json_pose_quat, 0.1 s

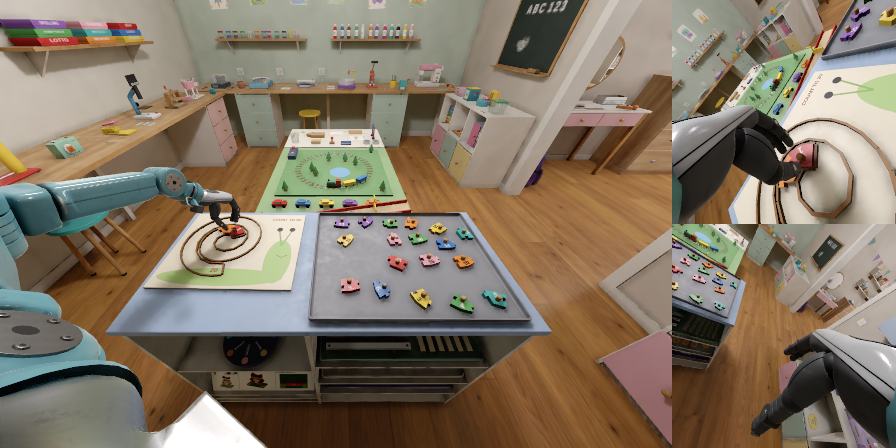R 311 -480 352, 0 0 -100, 100 0 0, 96, tips 15 -12 123, 21 106 124, 4 106 125. L 484 608 67, 0 0 -100, -100 -6 0, 23, tips 15 -27 124, 24 -66 125, 7 -65 126. Base. Head 29 41. Camera 176 42 528, 66 37 -65, 49 -87 0
{"right": {"position": [0.311, -0.480, 0.352], "rotation": [0.000, 0.707, 0.707, 0.001], "gripper": 0.096, "thumb": [0.015, -0.012, 0.123], "index": [0.021, 0.106, 0.124], "middle": [0.004, 0.106, 0.125]}, "left": {"position": [0.484, 0.608, 0.067], "rotation": [0.002, 0.729, -0.684, 0.001], "gripper": 0.023, "thumb": [0.015, -0.027, 0.124], "index": [0.024, -0.066, 0.125], "middle": [0.007, -0.065, 0.126]}, "base": [0.000, 0.000, 0.000], "head": [0.514, 0.710]}

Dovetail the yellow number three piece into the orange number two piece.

{"right": {"position": [0.311, -0.481, 0.352]}, "left": {"position": [0.484, 0.549, 0.069], "rotation": [0.002, 0.766, -0.643, 0.001], "gripper": 0.024, "index": [0.024, -0.066, 0.126], "middle": [0.007, -0.066, 0.126]}}
